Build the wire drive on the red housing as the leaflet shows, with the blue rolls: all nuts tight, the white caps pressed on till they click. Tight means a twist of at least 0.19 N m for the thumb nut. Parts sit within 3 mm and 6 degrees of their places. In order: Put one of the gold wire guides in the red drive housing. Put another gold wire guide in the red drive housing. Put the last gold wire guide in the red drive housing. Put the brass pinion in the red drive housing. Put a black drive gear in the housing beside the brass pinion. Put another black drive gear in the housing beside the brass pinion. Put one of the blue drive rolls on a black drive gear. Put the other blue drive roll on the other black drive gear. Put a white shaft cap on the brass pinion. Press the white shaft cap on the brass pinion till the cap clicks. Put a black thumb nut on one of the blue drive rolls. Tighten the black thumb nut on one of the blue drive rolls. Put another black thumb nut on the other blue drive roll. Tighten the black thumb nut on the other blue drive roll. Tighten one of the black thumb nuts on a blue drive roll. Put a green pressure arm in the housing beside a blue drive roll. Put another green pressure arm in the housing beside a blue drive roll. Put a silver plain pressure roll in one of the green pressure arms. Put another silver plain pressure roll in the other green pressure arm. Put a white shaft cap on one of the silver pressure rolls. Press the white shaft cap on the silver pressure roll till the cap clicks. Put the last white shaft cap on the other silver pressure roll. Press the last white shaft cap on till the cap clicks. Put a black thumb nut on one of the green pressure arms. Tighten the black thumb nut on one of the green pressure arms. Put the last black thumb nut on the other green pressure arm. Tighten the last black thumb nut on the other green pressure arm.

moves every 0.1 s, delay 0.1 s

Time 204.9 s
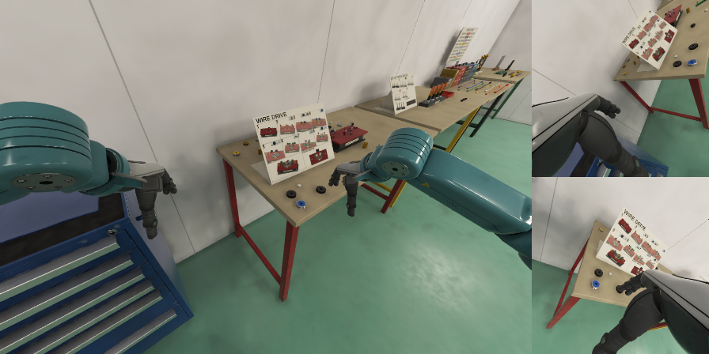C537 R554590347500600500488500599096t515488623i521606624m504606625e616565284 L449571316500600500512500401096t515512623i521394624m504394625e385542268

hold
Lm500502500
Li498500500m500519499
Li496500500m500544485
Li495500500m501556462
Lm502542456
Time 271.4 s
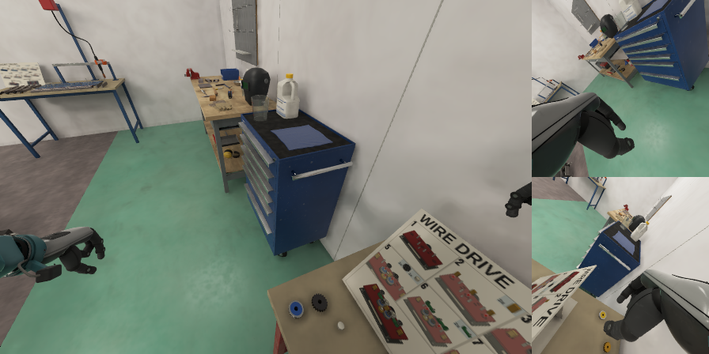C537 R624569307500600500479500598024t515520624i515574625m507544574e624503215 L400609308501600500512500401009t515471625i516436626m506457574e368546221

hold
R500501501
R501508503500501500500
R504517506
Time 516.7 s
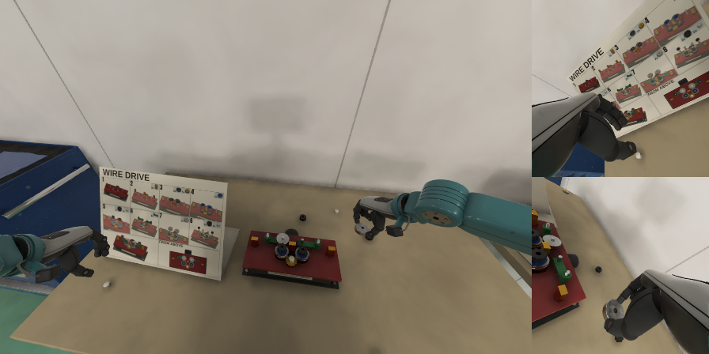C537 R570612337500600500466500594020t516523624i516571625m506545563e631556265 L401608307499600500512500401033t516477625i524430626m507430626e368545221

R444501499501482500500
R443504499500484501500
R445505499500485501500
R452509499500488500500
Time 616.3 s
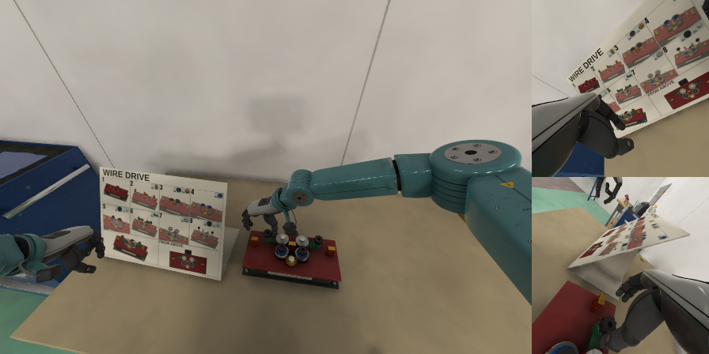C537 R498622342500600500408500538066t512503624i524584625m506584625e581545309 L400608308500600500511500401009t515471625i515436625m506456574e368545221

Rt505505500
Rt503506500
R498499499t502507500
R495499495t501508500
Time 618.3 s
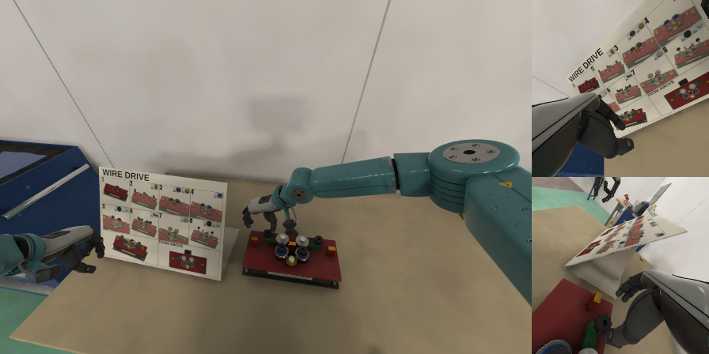C537 R498622344500600500408500538061t508508624i524584625m506584625e581545309 L400608308500600500511500401009t515471625i515436625m506456574e368545221

Rt509499500
Rt507502500
Rt505504500
Rt502501500i500498500m500498500
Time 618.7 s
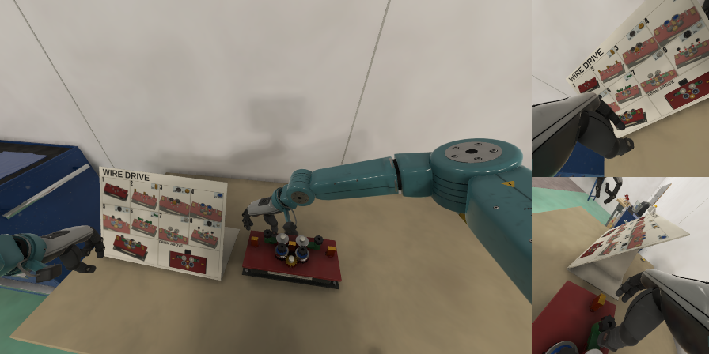C537 R498622342500600500408500539066t516503624i524584625m506584625e581544309 L400608308500600500511500401009t515471625i515436625m506456574e368545221

R503499498t500501500i500493500m500493500
R508497496t499501500i500488500m500488500
R511496496t499505500i499499500m500499500
R510496496t499518500i499496500m500496499
R508498497t499505500i500496500m500496500
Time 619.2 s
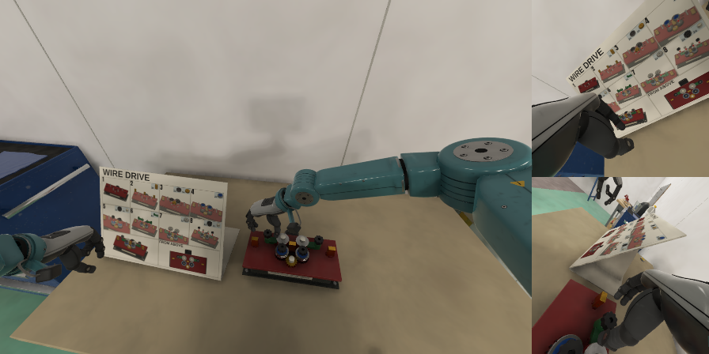C537 R500621341499600500408499539056t516505624i524576626m506575625e584543309 L401608308500600500511500401009t515471625i515436625m506456574e368545221

R507499497t500506500i500495500m500495500
R505500498500492499500t500504500i500496500m500497500
R502500499500483499500t500505500
R500500500500485500500t500505500
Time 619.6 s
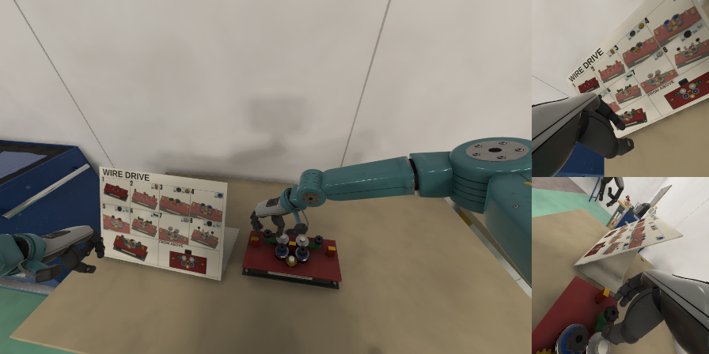C537 R503620340500600500406500535043t515515624i524572626m506572625e587543308 L400608308500600500511500401009t515471625i515436625m506456574e368545221

Rt500505500
R500501500t500505499i500497499m500498499
R500503499t501517497i499492498m500492498
R500505500t499500500i501500500m500501500
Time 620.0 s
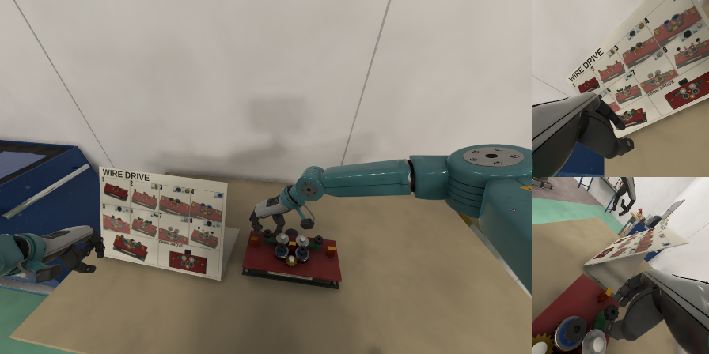C537 R503620340500600500403500522035t515521624i524571625m506572625e587545308 L400608308500600500511500401009t515471625i515436625m506456574e368545221

R500507500t500498501i500503501m500502501
R499506500t499493502
Ri500502500
Rt500499500
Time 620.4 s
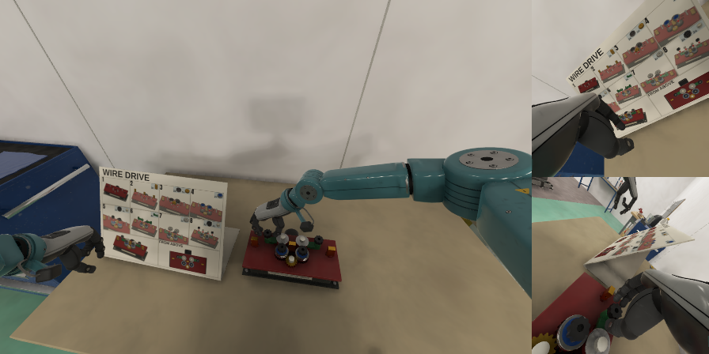C537 R503623340500600500403500522033t515523624i524571626m506571625e587547308 L400608308500600500511500401009t515471625i515436625m506456574e368545221

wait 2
R500501500t500506500i500496500m500496500
Rt500505500
R500501500t500505500i500496500m500495500
Rt500505500i500496500m500495500
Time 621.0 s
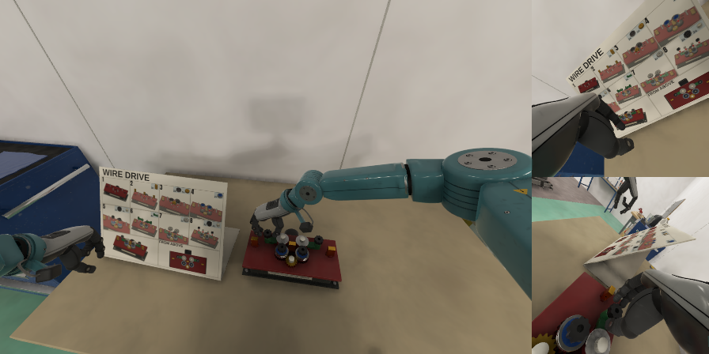C537 R503623340500600500403500522028t515526624i524568625m506568625e587547308 L401608308500600500511500401009t515471625i515436625m506456574e368545221

Rt500499500i500496500m500496500
R500501500500501500500t500499500i500496500m500495500
R500501500500511500500i500495500m500495500
R501501500500521500500i500498500m500498500e499488501
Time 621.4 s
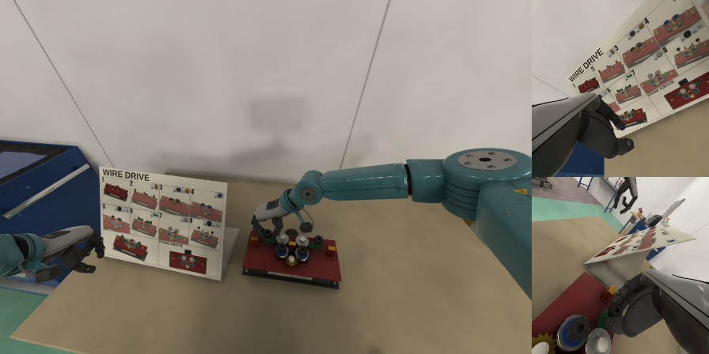C537 R503623340500600500403500523023t515526625i524564625m506564625e587547308 L400608308500600500511500401009t515471625i515436625m506456574e368545221

R500500498499527500500t501515496i499495498m500495497e505504498
R501501499499533500500t503528490i498489495m500489494e508522496
R501500500500539500500t504537484i497484493m499483491
R500499501501542500500t505534486
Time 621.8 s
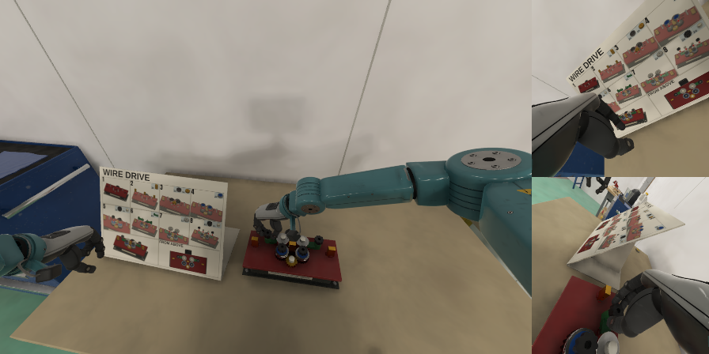C537 R503624340500600499417501556018t515529624i524562625m506563625e588548307 L401608308500600500511500401009t515471625i515436625m506456574e368545221

R500499501501540500500i497483494m499482492
R500499502500526501500
R500499501500511501500t504533485
hold
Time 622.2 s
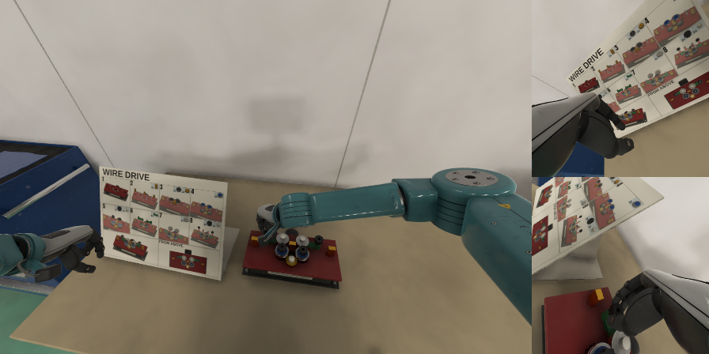C537 R503623340500600500455500589016t515530624i524561625m505562625e585556307 L401608308500600500511500401009t515471625i515436625m506456574e368545221

hold
R500500501500522499500e485505503
R500500501500541499500
R500499501500533500500
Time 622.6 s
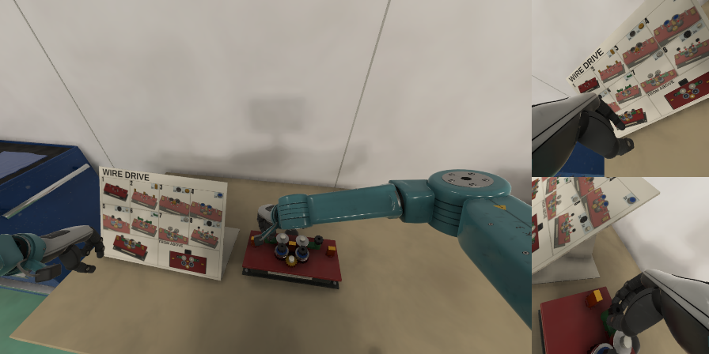C537 R503623340500600500467500595016t516530624i524562625m506562625e582557308 L400608308500600500511500401009t515471625i515436625m506456574e368545221

R500499500500514500500
hold
hold
hold
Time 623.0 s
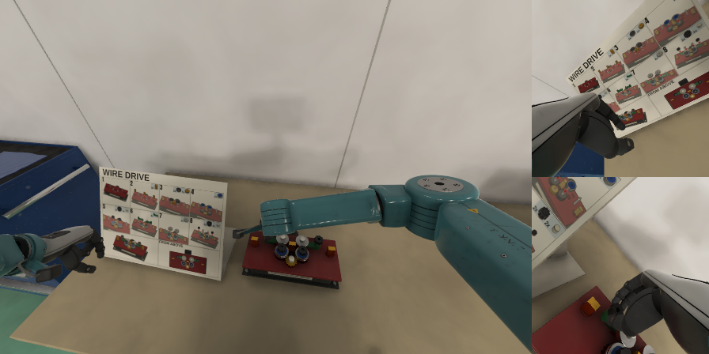C537 R503623340500600500497500600016t516530624i524562625m506562625e576560308 L400608308500600500511500401009t515471625i515436625m506456574e368545221

R500500501500522500500e481502503
R500500501500541500500
R500499500500534500500
Rt502534485
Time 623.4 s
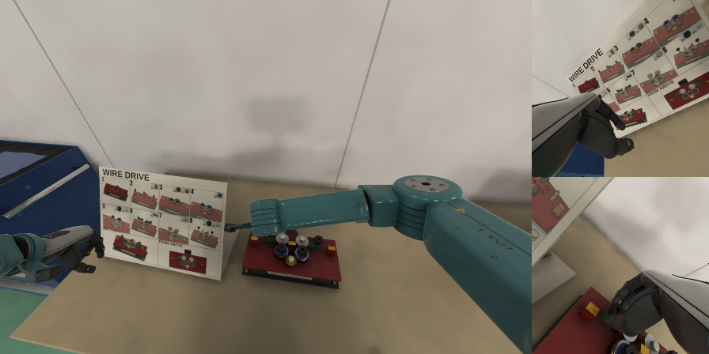C537 R503623340499600500525500597016t516530624i524561625m506562625e569562309 L400608308500600500511500401009t515471625i515436625m506456574e368545221

hold
hold
hold
R500500500500513499500
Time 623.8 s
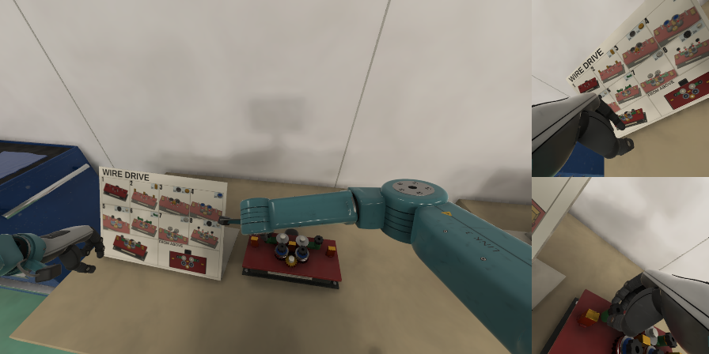C537 R503623340499600500537500593016t515530624i524561625m506562625e566563309 L401608308500600500511500401009t515471625i515436625m506456574e368545221

R500500500500526500500
R500500500499531500500e473505498
R500500500499529500500
R500499500500519500500e483498499
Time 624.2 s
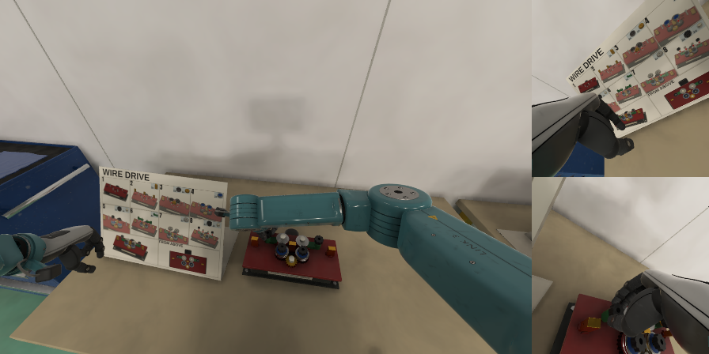C537 R503623340499600500562501579016t515530624i524561625m506562625e559565308 L401608308500600500511500401009t515471625i515436625m506456574e368545221

hold
hold
R500500500500500500500
hold
hold
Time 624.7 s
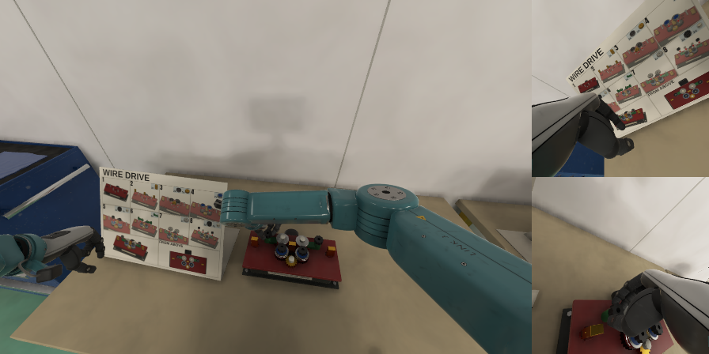C537 R503624340500600500574500567016t514530624i524561625m506562625e555565308 L400608308500600500511500401009t515471625i515436625m506456574e368545221

R500499500t501518494i499492497m500491496
Rt500499500i500499500m500499500
Ri500501500m500501500e500494502
R500499500t500499500i500502500m500501500
Rt500499500i500502500m500502500
Rt500498500i500503500m500502500
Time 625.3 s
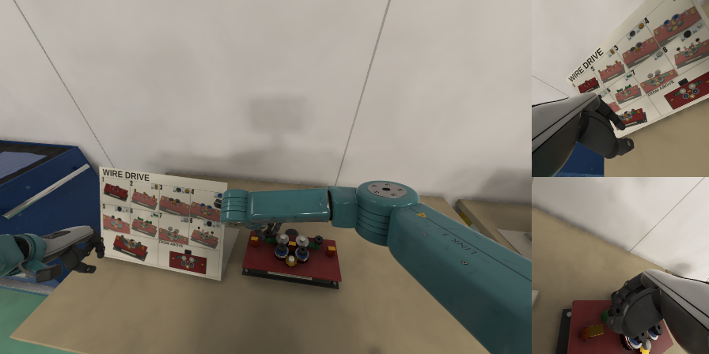C537 R503623340499600500574500567021t514527624i524563625m506564626e555563308 L401608308500600500511500401009t515471625i515436625m506456574e368545221

Rt500493500i500508500m500508500
Rt501495500i500507500
Rm501505499
hold
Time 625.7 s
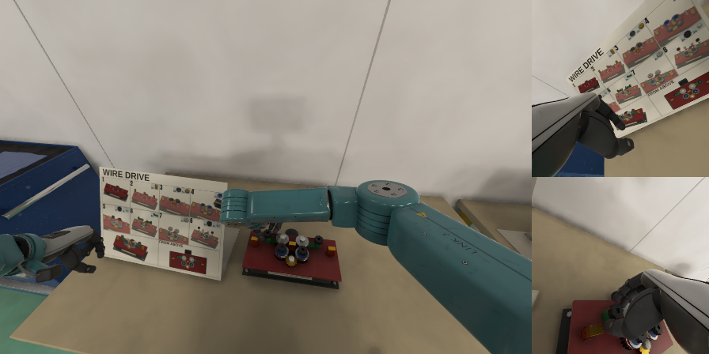C537 R503623340499600500574500567034t515522624i524571625m506571626e555563308 L400608308500600500511500401009t515471625i515436625m506456574e368545221

hold
hold
Re500495501
hold
R500500500500490500500
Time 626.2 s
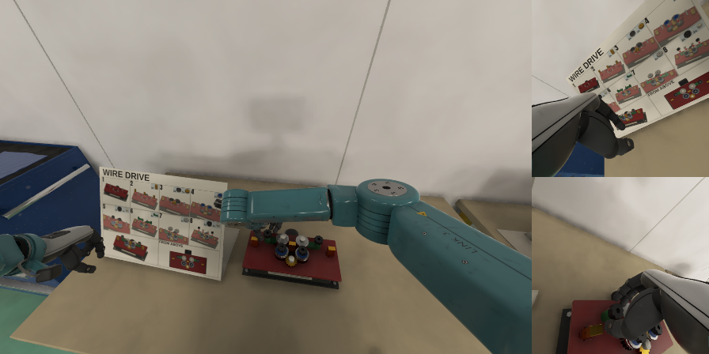C537 R503623340499600500574500567035t515522624i524571625m507572625e555563308 L400608308500600500511500401009t515471625i515436625m506456574e368545221

R500501500500471500500
R501500500500457500500
R501500500500452500500
R500500499500452500500
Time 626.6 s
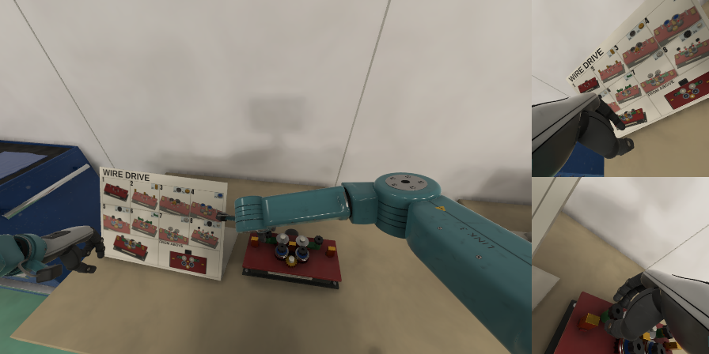C537 R503623340500600500538500592035t515522624i524571625m507572625e563560310 L400608308500600500511500401009t515471625i515436625m506456574e368545221

R500500500500452501500
R500500500500451501500e540486495
R500499500500451501500
R500500500500452501500
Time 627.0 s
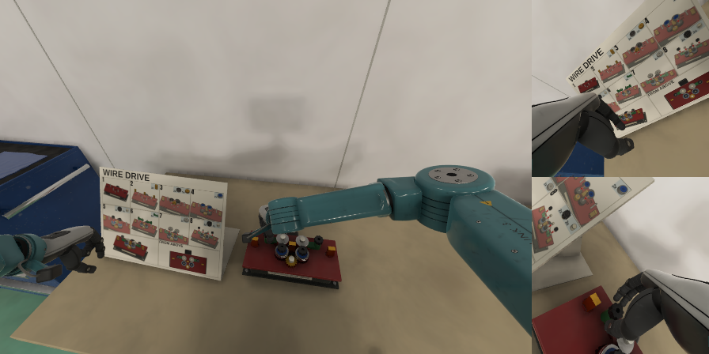C537 R503624340500600500470500595035t515522624i524571625m507572625e579555309 L400608308500600500511500401009t515471625i515436625m506456574e368545221

R500500500500452501500e518479497
R500499501500462501500
R500498502500481501500
hold
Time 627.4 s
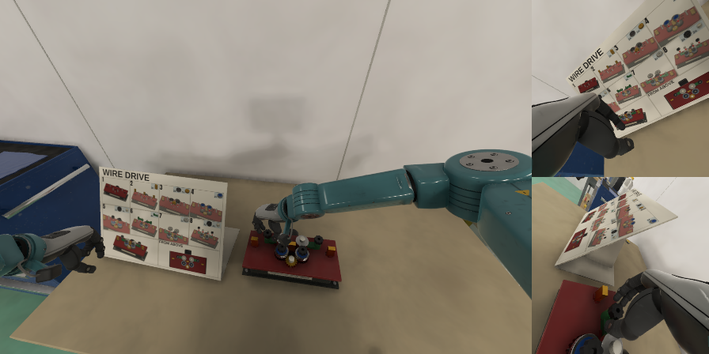C537 R503623340500600500422500562035t515522624i524571625m507572625e587547307 L401608308500600500511500401009t515471625i515436625m506456574e368545221

hold
hold
R500500501t500505500i500495500m500496500
hold
Rt500505500m500496500
